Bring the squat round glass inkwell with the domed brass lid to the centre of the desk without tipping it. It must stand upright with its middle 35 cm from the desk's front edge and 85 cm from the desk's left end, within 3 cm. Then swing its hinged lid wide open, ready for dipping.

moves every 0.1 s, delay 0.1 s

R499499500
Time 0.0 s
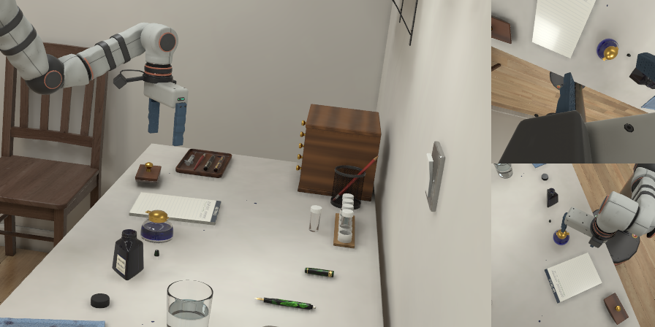C517 R459623692500600500559500419096e400587665

R500501499501502499500
R501504498501506497500
R503506495502510495500
R504507494504514494500
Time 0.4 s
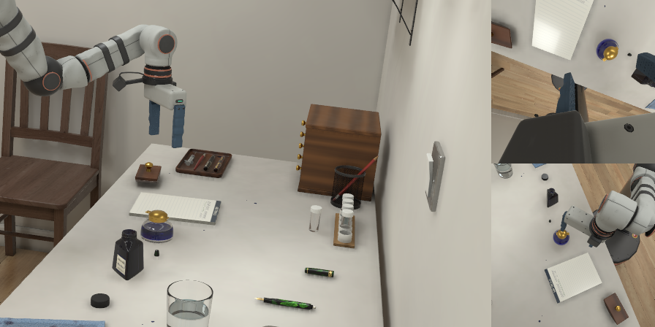C517 R460624691503600501554500416096e400588664

R505509492504516493500
R506510491503516493500
R506510491502515493500
R506509491502516492500
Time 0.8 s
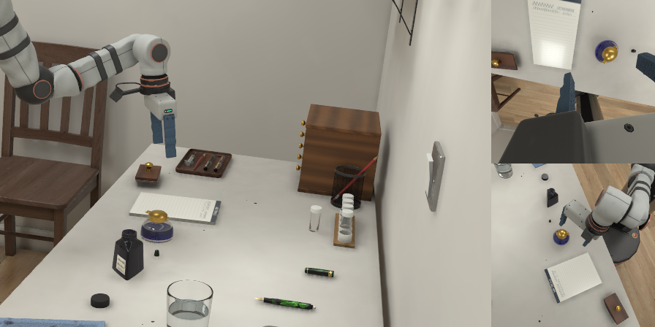C517 R463628687514599505532500405096e396592660

R507509491502516492500
R507510491501516492500
R506510490500516492500
R506510489500516492500
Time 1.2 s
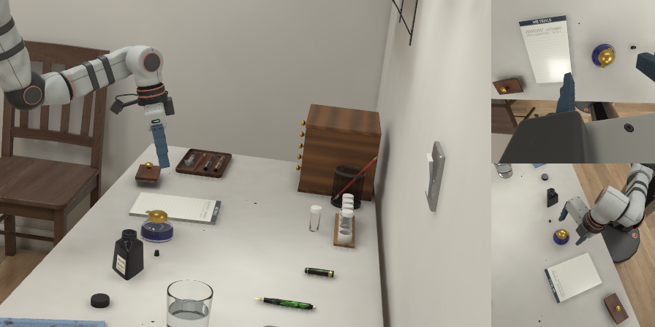C517 R466632684525597503511500401096e392595656

R506510489500516492500
R507510489500515492500
R506510488499515492500
R506509488498516492500
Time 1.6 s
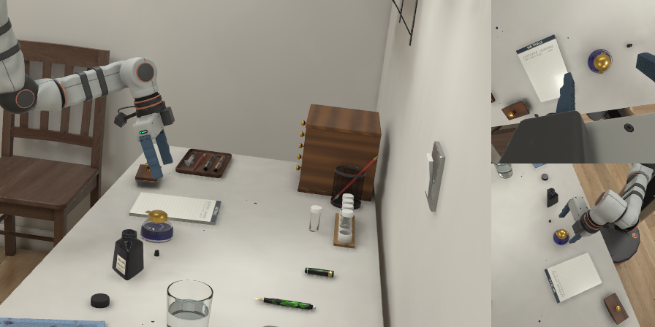C517 R469637678537593494484500401096e389596654

R506509489498516492500
R505509489498514493500
R504507491498511495500
R502504493498508496500
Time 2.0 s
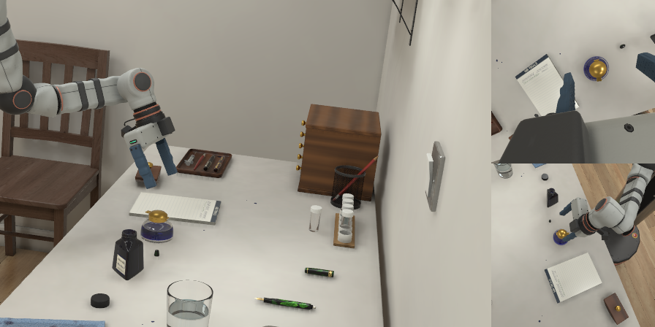C517 R472641673544588482462500408096e388597654

R501501497
R499500499499501499500
hold
hold
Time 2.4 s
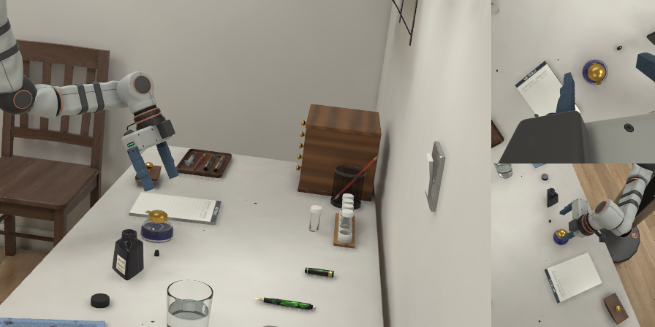C517 R473642671546586478457500410096e388597654

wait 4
R498499501
hold
hold
hold
R500502500
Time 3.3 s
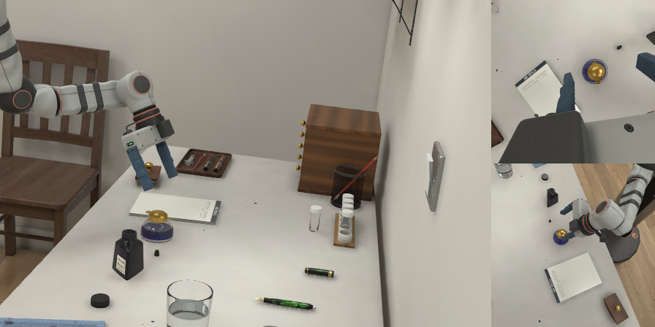C517 R472642671546586478457500410096e387597654

R500509500e501509500
R499517501e501518500
R499523501e500522500
R499525501e501521499
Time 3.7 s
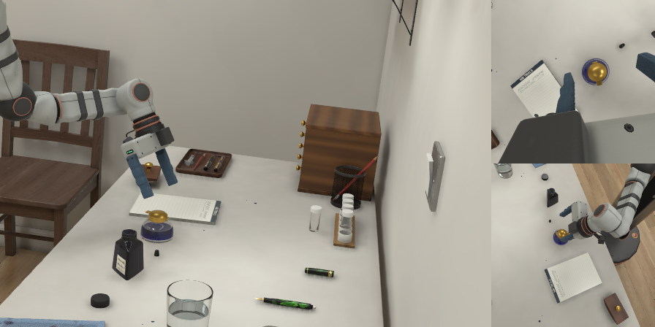C517 R472648671545586478457500410096e388600654

R499522500e501520499
R499517500e501520500
R499511500e501519500
hold
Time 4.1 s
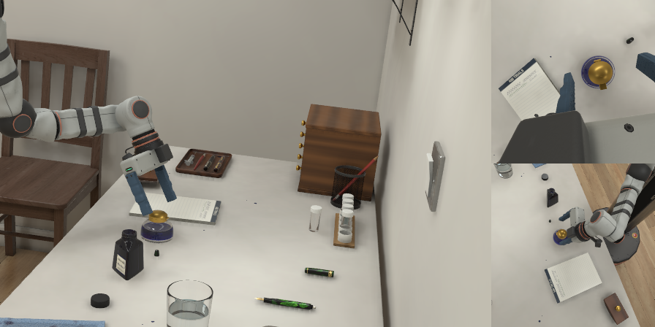C517 R472657671545586478457500410096e388609654

hold
hold
hold
hold
R498512500
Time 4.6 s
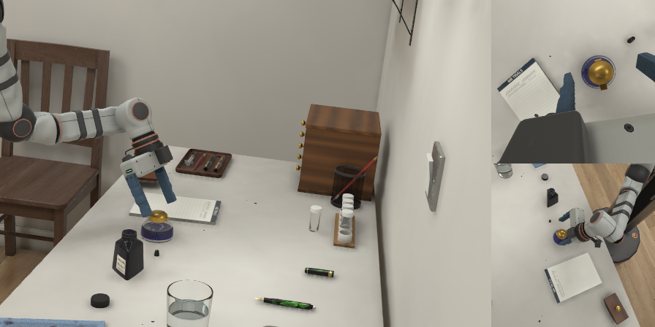C517 R472657671545586478457500410096e388612654

R497524499
R497527497501500501500
R497525496
R497520496500500500500
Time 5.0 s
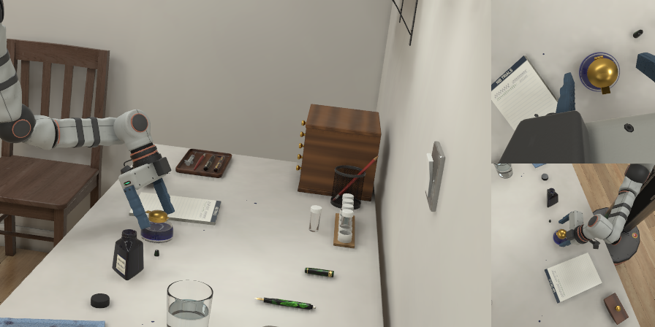C517 R472664671545587478457500410096e388612653

R497513497
R498506499
hold
hold
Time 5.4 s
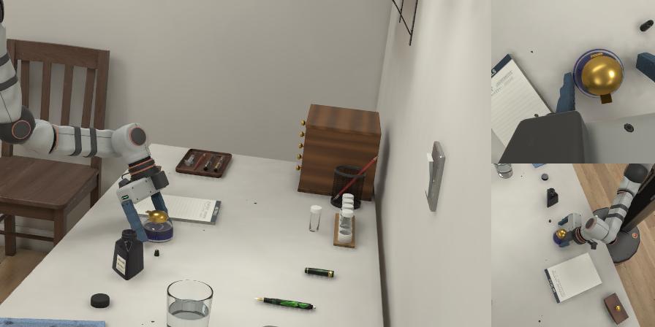C517 R471672669545587479457500410096e388612652

R499500501500500500464
hold
hold
R499499500
hold
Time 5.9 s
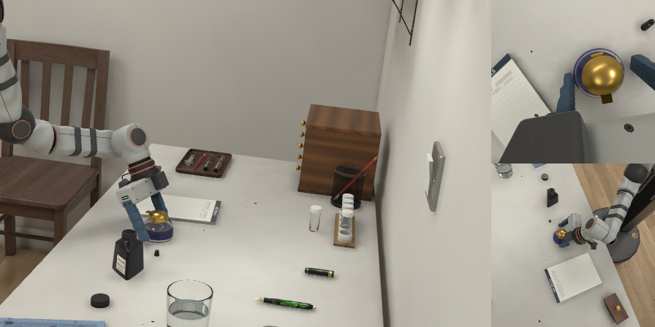C517 R471672669545587479457500410076e388612652

hold
R499498500
R499493500
R499488500
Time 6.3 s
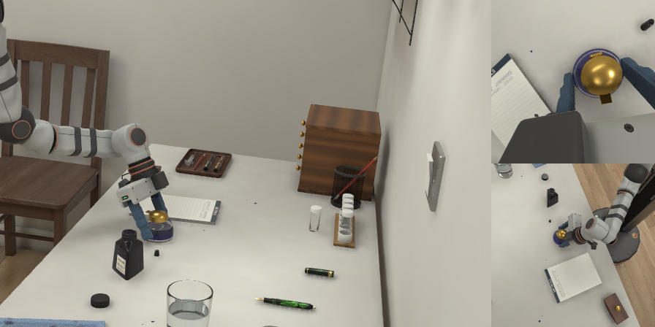C517 R471672669545587479457500410073e387612652

R499486500
R499485501
R499490501
hold
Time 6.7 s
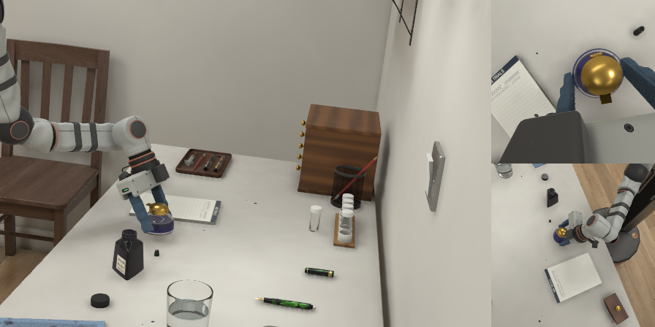C517 R471667669545587479457500410073e387613652

hold
R505496493499498500500
R512494485499496500500
R519494477499493500500
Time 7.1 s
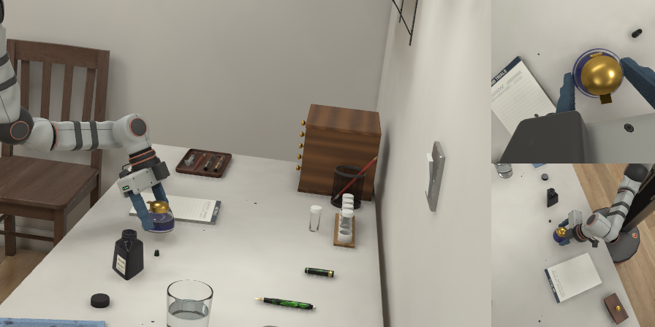C517 R471666669545587479457500410073e387613651

R524495470499491500500
R528497464499490500500
R530498462499490499500
R529497462499490499500
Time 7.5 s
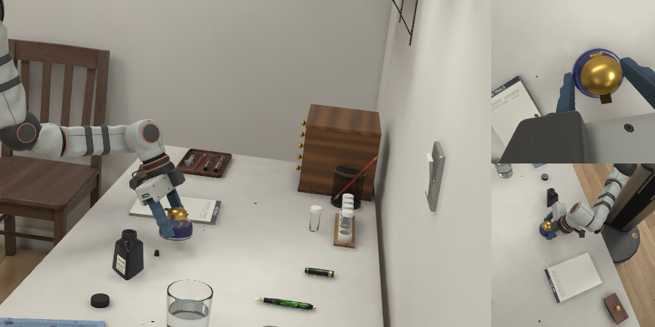C517 R483665656547587485470500405073e394612640

R529497463499490500500
R528498463499490500500
R526499465499490500500
R519507474499493500500
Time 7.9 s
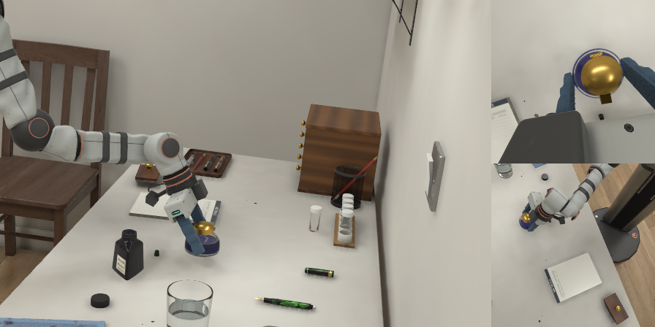C517 R496665639549587493486500401073e404607628

R511514484499497499500
R504514494499499499500
R499510499
R498505501
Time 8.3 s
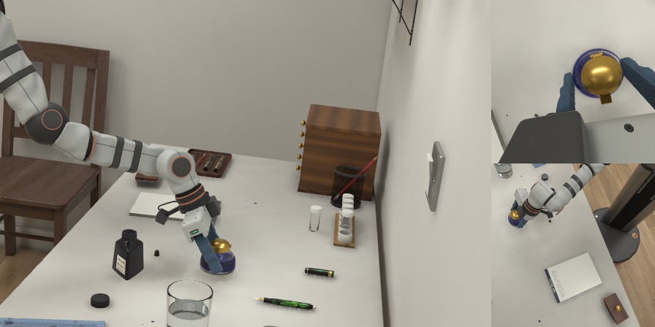C517 R503670631549587497494500400073e410603628

R498502501500500500523
hold
hold
hold
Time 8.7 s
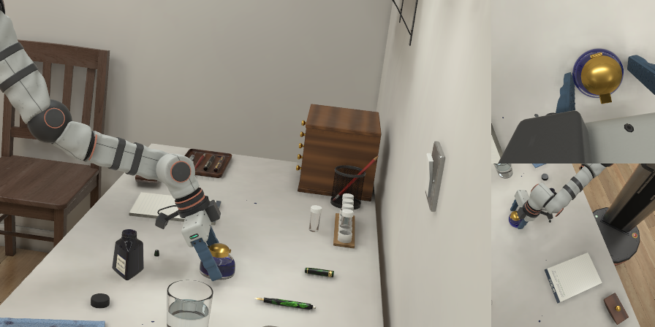C517 R503672631549587497494500400094e411603629

hold
R499500500
hold
hold
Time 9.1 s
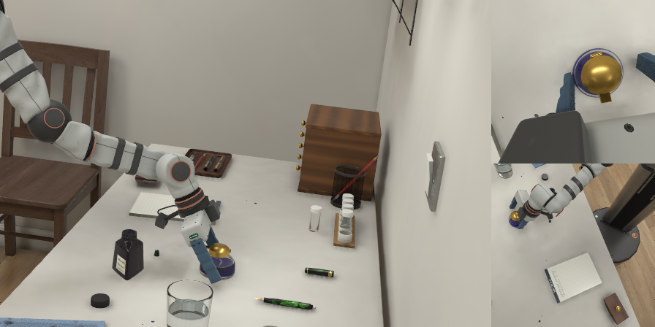C517 R503672631549587497494500400096e411603629

R493494507499500495500
R486488515499500491500
R480486521500500487500
R479487525500500485500
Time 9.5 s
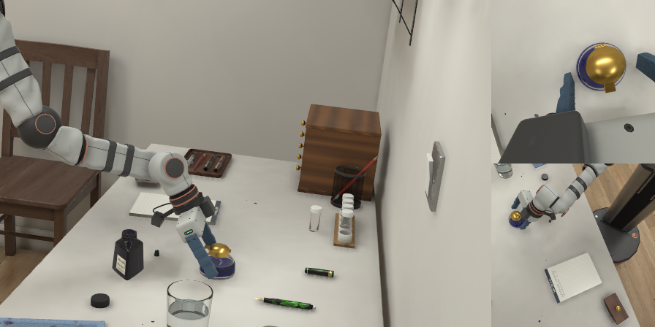C517 R500670634555584496494499400096e405606626

R484491527500500486500
R492495526500500490500
R500497520500500495500
R504496512500500498500
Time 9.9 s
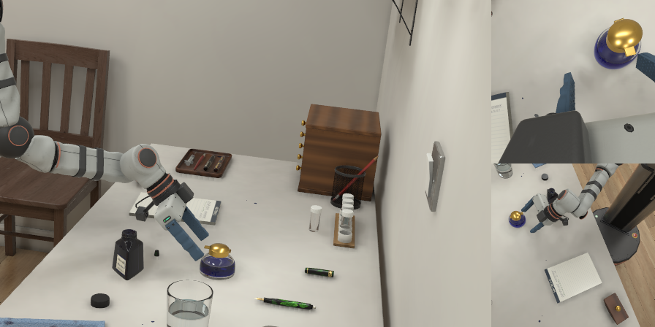C517 R493666644569572495493499400096e393612628

R504492505
R502489501
R503486500
R505484500
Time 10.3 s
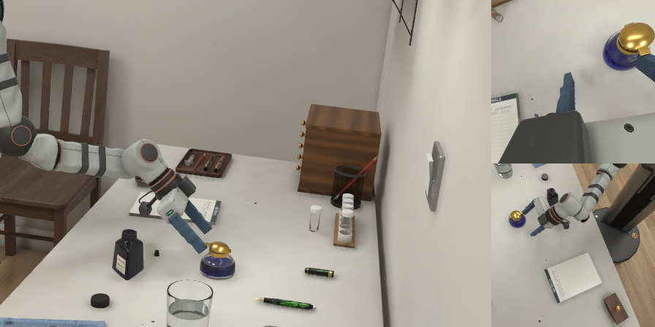C517 R495663647571571495493500400096e394612630

R510482500
R514482500
R519485499
R521489499
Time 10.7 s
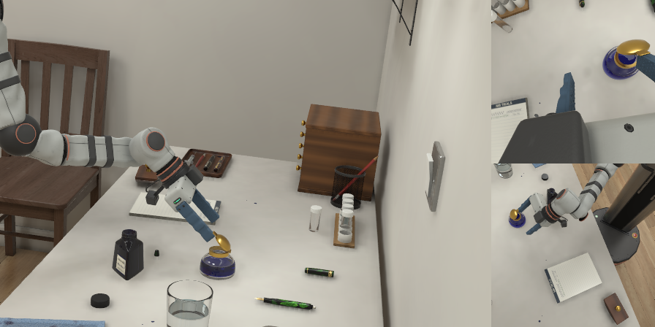C517 R499655647571571495493500400096e397611629

R520495499
R518499499
R514501500
R509501500
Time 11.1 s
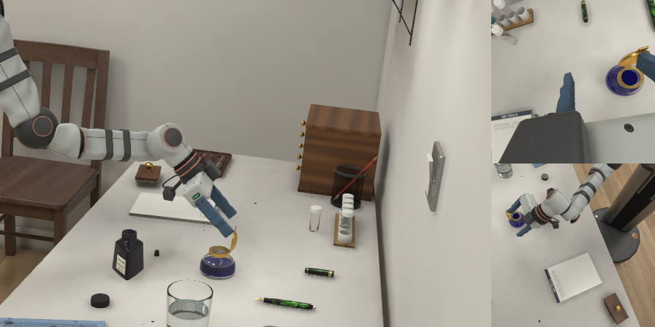C517 R509653646570571495493500400096e405607632

R503500500
hold
hold
R492494501
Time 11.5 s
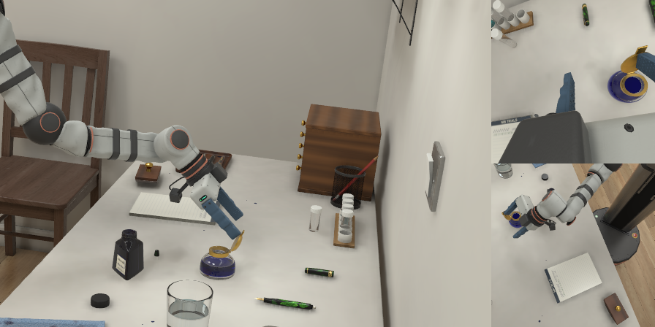C517 R511654646571571495493500400096e407606634

R485487501501500500500
R479479501
R476474502
R478474502
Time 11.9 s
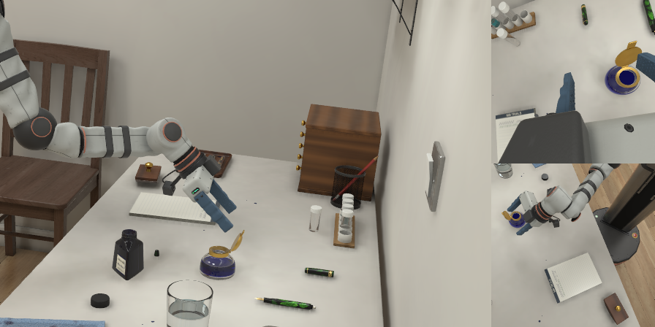C517 R506648646571571495493500400096e403608629

R482476501
R487482501
R491489502
R495494501
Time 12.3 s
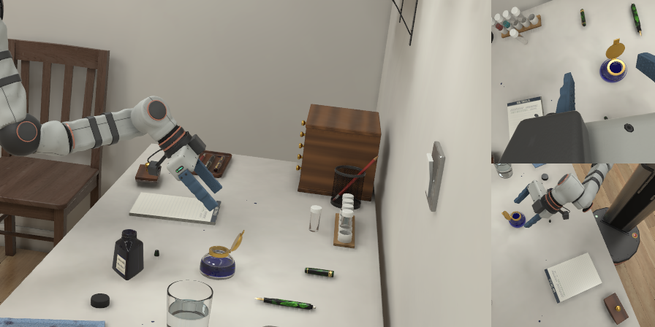C517 R498638647571571495493500400096e398609623

hold
hold
hold
hold
